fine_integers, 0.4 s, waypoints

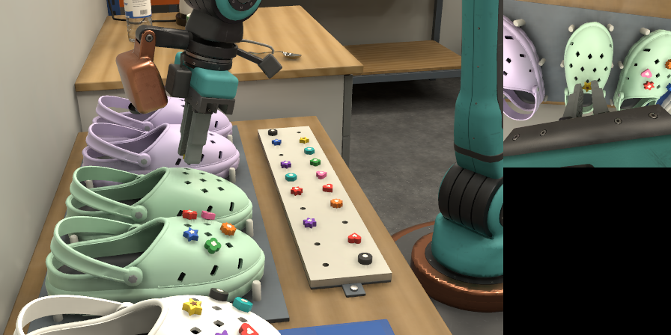R 519 493 117, 23 10 -97, -60 80 -6, 16. Camera 264 1239 446, 20 -89 -41, -98 -21 -3
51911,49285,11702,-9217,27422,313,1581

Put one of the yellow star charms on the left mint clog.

52441,49614,10028,-9198,27384,323,0
